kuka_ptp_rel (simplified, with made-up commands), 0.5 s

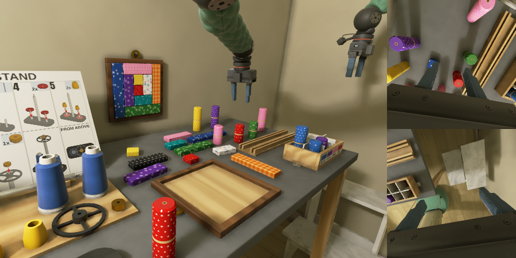R joints -40 126 2 127 89 -40 51, 546 -456 287, 0 0 -100, 0 -100 0, 110. L joints 69 17 -89 78 73 -73 -17, 834 -93 165, 2 -15 -99, -98 -19 1, 52. Torso joints 912. Base. Camera 232 692 317, 72 -63 -29, -65 -76 5

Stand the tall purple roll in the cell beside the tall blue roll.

R: PTP_REL {A1 0.27, A2 -0.01, A3 -0.11, A4 0.14, A5 0.04, A6 -0.08, A7 0.00}
L: PTP_REL {A1 0.74, A2 -6.84, A3 3.42, A4 -20.88, A5 5.23, A6 2.83, A7 -15.89}
SET_torso({t1 -1.1})
